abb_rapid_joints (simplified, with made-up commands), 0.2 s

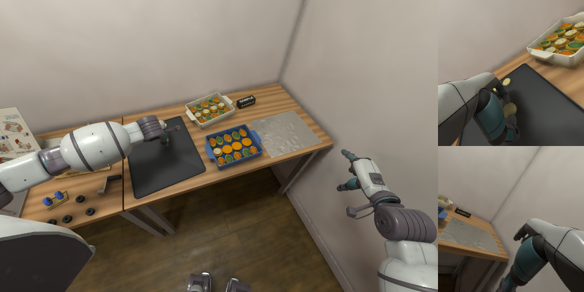R joints -15 27 19 129 26 -35 7, 516 -413 937, 56 -1 -83, 83 -2 56, 86, tips 21 -14 152, 22 130 153, 9 54 93. L joints 43 59 -56 109 21 -73 83, 624 372 828, 0 0 -100, -86 -51 0, 16, tips 24 -32 133, 26 -83 135, 9 -54 86. Torso joints 548. Base. Head 9 53. Camera 129 12 1519, 59 9 -80, 15 -99 0
T_ROB_R: MoveAbsJ [-15.1,26.8,18.7,128.6,25.8,-34.7,7.5], v10, fine, tool0;
T_ROB_R: g_MoveTo 85.5;
T_ROB_R: Set_thumb [21.5,-13.9,151.8];
T_ROB_R: Set_index [21.8,129.9,152.7];
T_ROB_R: Set_middle [8.6,54.2,92.9];
T_ROB_L: MoveAbsJ [42.7,59.2,-56.0,109.0,20.8,-73.1,83.2], v10, fine, tool0;
T_ROB_L: g_MoveTo 16.3;
T_ROB_L: Set_thumb [24.2,-31.8,132.9];
T_ROB_L: Set_index [25.5,-83.4,135.1];
T_ROB_L: Set_middle [8.8,-53.6,85.8];
Set_torso [548.1];
Set_base [0.0,0.0,0.0];
Set_head [8.9,53.4];

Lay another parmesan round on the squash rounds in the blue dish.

T_ROB_R: MoveAbsJ [-15.2,26.8,18.6,128.4,25.8,-34.7,7.5], v10, fine, tool0;
T_ROB_R: g_MoveTo 85.8;
T_ROB_R: Set_thumb [21.2,-13.5,151.9];
T_ROB_R: Set_index [22.0,129.5,152.5];
T_ROB_R: Set_middle [8.6,54.1,92.8];
T_ROB_L: MoveAbsJ [44.5,59.4,-54.6,112.4,23.1,-77.5,82.1], v200, fine, tool0;
T_ROB_L: g_MoveTo 1.2;
T_ROB_L: Set_thumb [24.2,-34.2,132.0];
T_ROB_L: Set_index [25.6,-79.4,133.7];
T_ROB_L: Set_middle [8.8,-53.8,83.1];
Set_base [0.1,-0.1,0.0];
